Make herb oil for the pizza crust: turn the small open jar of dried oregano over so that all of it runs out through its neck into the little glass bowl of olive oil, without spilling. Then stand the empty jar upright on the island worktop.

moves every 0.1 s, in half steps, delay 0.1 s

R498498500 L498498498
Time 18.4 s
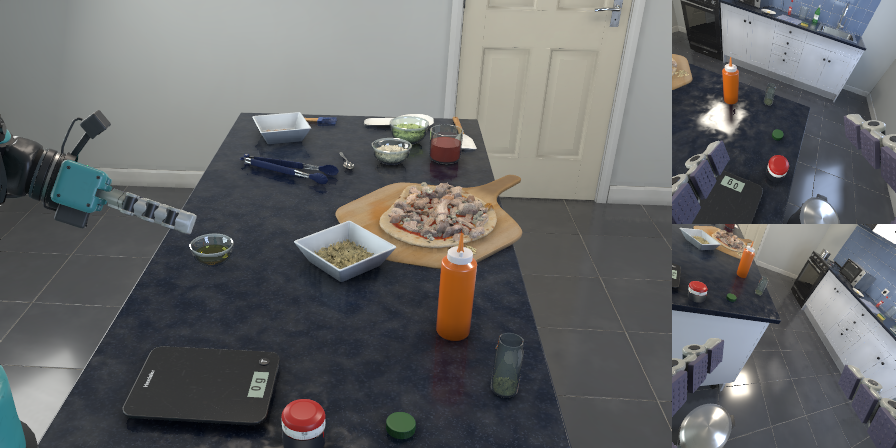C527 R486610318558537572581471450116e389514298 L453605450591541510528459413116e400516366

R498502498e500506500 L498502498e500506500
R498516498e500518500 L498516498e500518500
R498534498e504534497 L498534500e499534506
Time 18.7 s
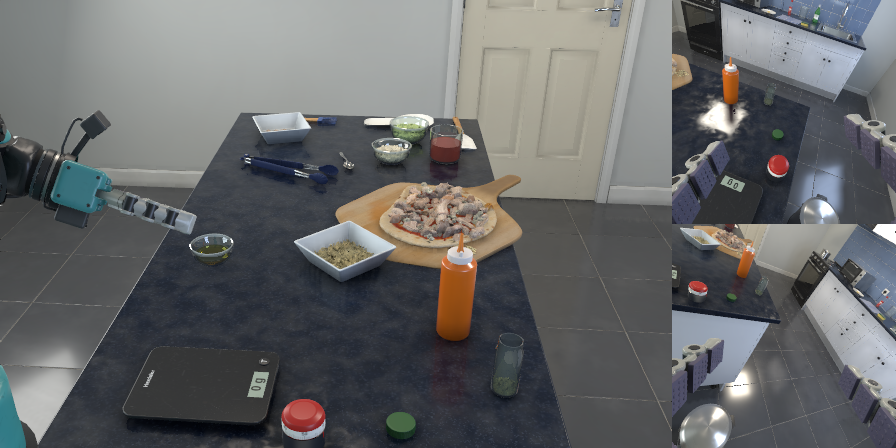C527 R486610318558537572581471450116e390515298 L453605450591541510528459413116e400517366

R498552500e515546493 L498552500e499544515
R498558500e517552492 L498558500e499548516
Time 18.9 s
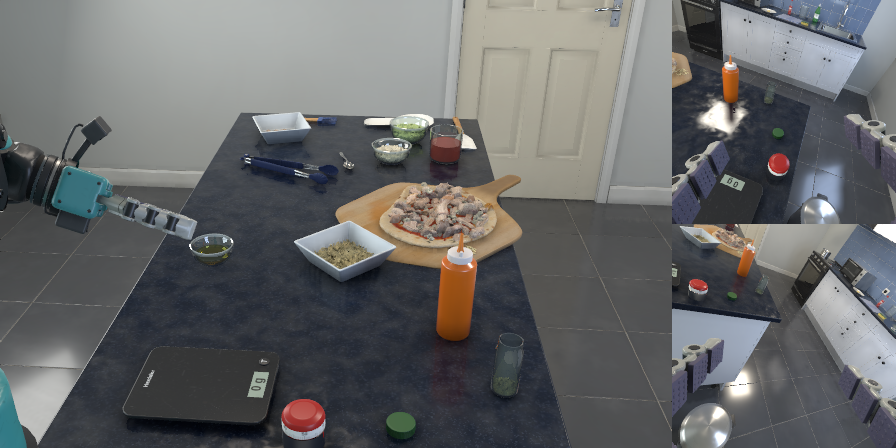C527 R486614318558537572581471450116e391519297 L453609450591541510528459413116e400521368

R498556500e511552496 L498556500e500550510
R498550498e504552499 L498550498e501550504
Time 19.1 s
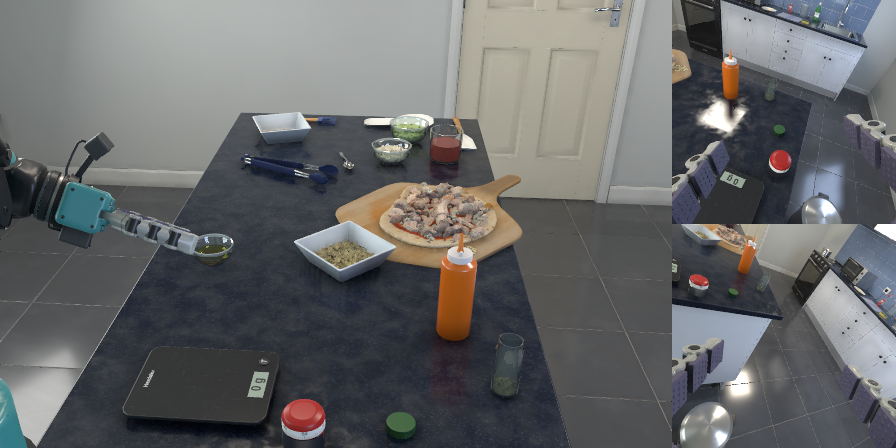C527 R486619318558537572581471450116e392524296 L453615450591541510528459413116e399525369

R498542498e487550505 L496540499e501554487
R498526498e478542511 L496526499e501546477
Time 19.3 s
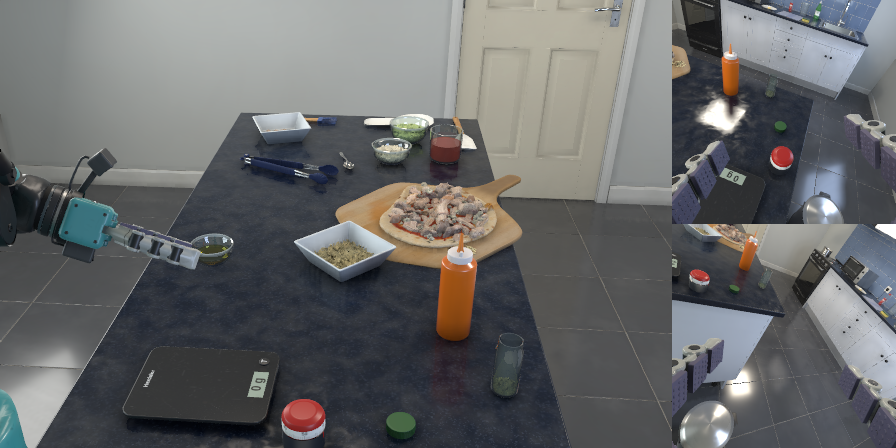C527 R486624318558537572581471450116e392528297 L453619450591541510528459413116e400530369

hold
hold
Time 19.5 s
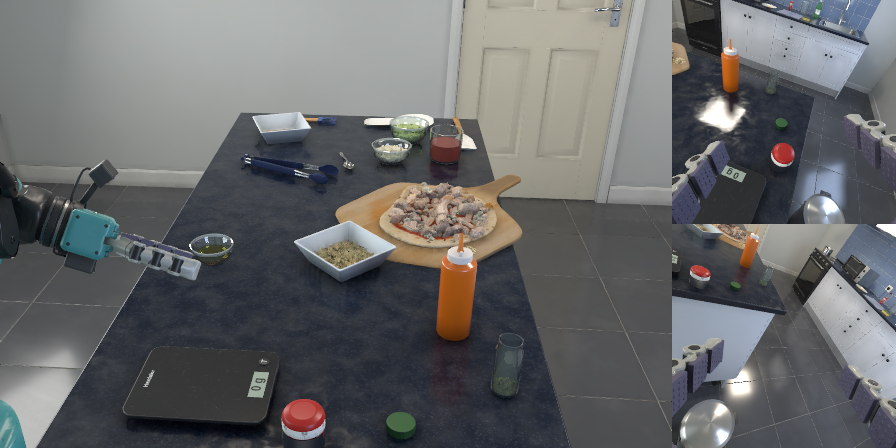C527 R486626318558537572581471450116e389531298 L453622450591541510528459413116e400533366

hold
hold
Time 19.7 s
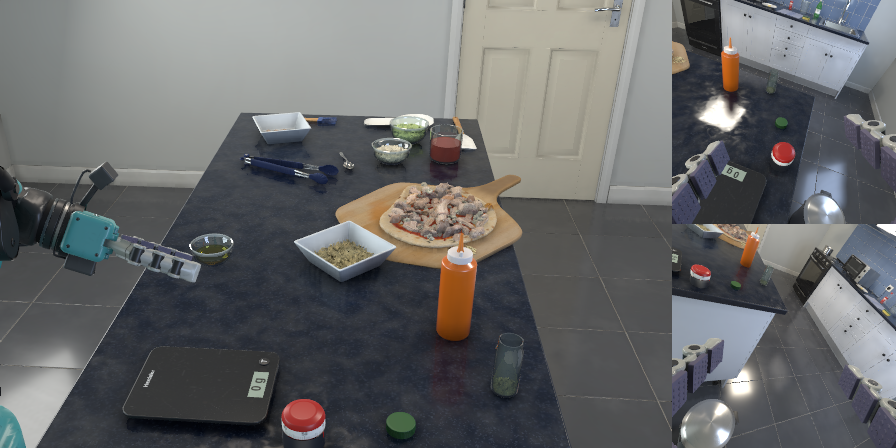C527 R486626318558537572581471450116e389531298 L452621450591541510528459413116e400533366

hold
L513500503502502500500
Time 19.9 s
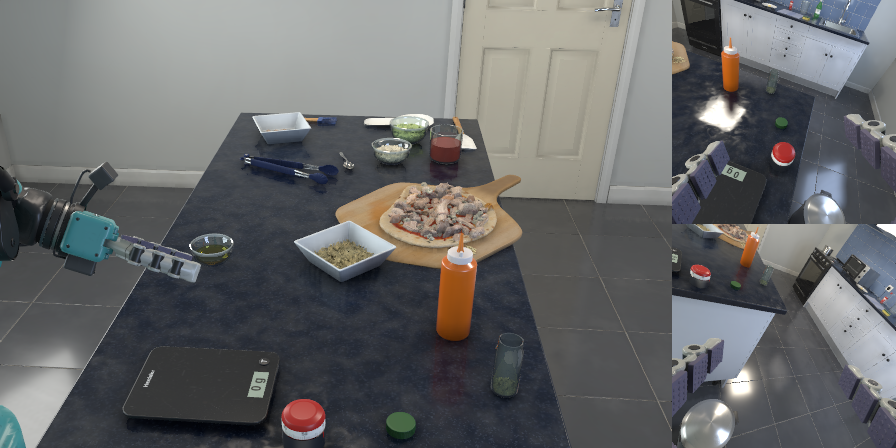C527 R486626318558537572581471450116e389531298 L453622450591541510528459413116e400533366

L530504508504504499500
L559512518508510498500
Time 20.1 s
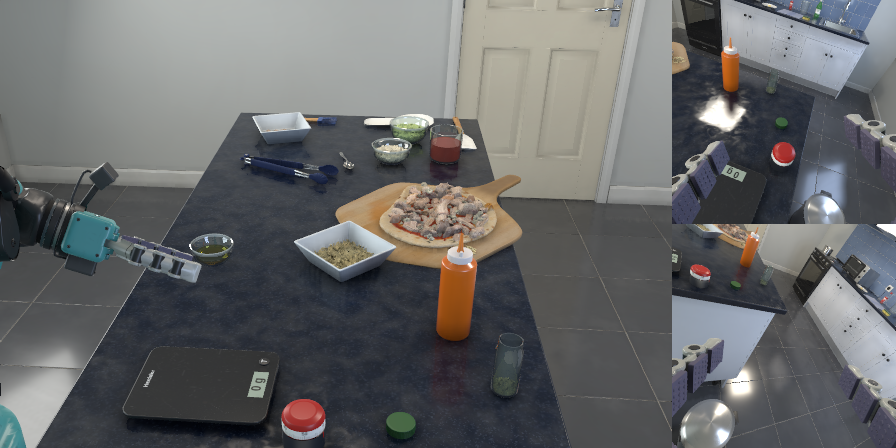C527 R486626318558537572581471450116e389531298 L453622451591541510527460413116e400533367

L583520528512514500495
L605530535514516499500
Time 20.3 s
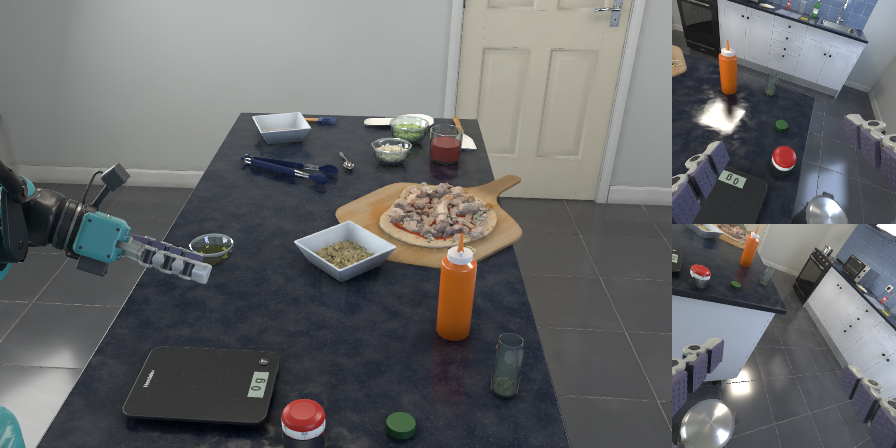C527 R486626317558537572581471450116e390531298 L459623452591540508524462411116e398531376

L616538539516518499486
L621546540516518497500
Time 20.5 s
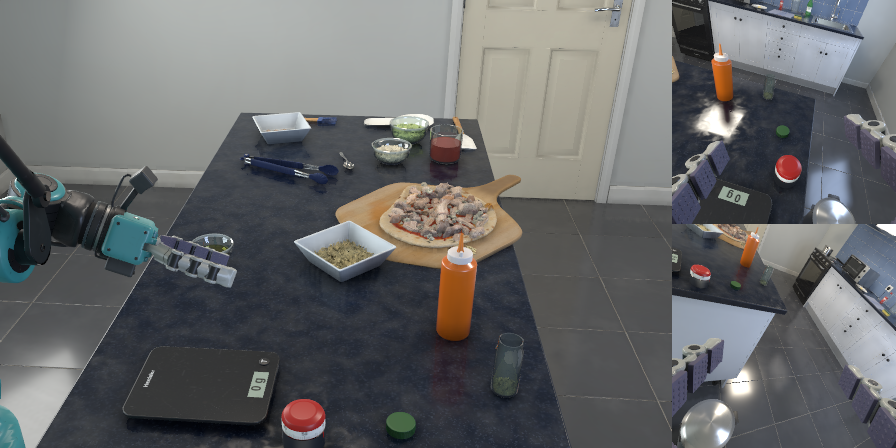C527 R486626318558537572581471450116e390531298 L469626455592540505520466408108e399531389

L621550540516520497491
L618554539516520497500
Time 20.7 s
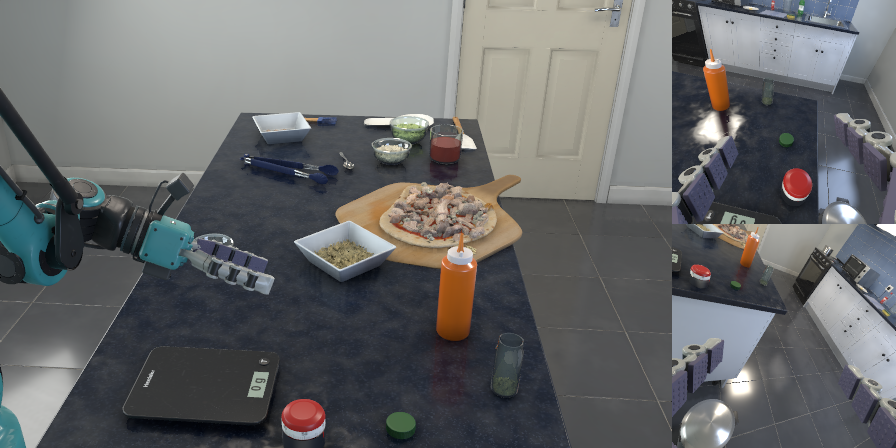C527 R486626318558537572581471450116e389531298 L480630459592539501514470406099e404533402

L616556539518520496491
L614558538518518496500
